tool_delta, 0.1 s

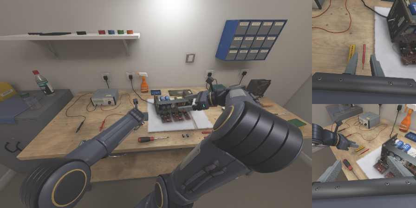R 150 338 465, -78 47 40, 47 3 88, 110. L -107 500 528, -6 68 73, 100 -1 8, 29. Camera 616, 0 60 80, 100 0 0

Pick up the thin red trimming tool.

R500500500500500500500 L482504520500497501500
